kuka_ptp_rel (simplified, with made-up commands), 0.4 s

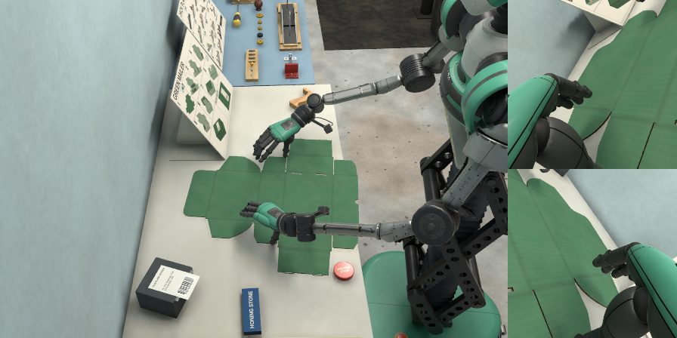R joints 18 17 -18 62 79 -32 -78, 559 -157 835, 36 17 -91, 65 66 38, 96, tips 18 -8 123, 21 106 124, 4 106 125, -13 107 122, -28 104 102. L joints 21 24 -33 62 89 -24 -75, 561 148 835, 37 -17 -91, -64 66 -38, 96, tips 14 8 123, 21 -106 124, 4 -106 125, -13 -107 122, -28 -104 102. Torso joints 423. Base. Camera 407 1204 2085, 12 -71 -69, -99 -12 -4

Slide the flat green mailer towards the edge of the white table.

R: PTP_REL {A1 0.28, A2 -0.23, A3 -0.47, A4 -0.08, A5 -0.89, A6 0.34, A7 0.85}
R: SET_thumb({thumb_x -1.7, thumb_y -0.2, thumb_z 0.2})
L: PTP_REL {A1 0.12, A2 -0.34, A3 0.80, A4 -1.05, A5 1.51, A6 -0.71, A7 -2.02}
L: SET_thumb({thumb_x 1.1, thumb_y 0.6, thumb_z -0.2})
SET_base({forward -6.4, left -35.3, turn_left 0.35})
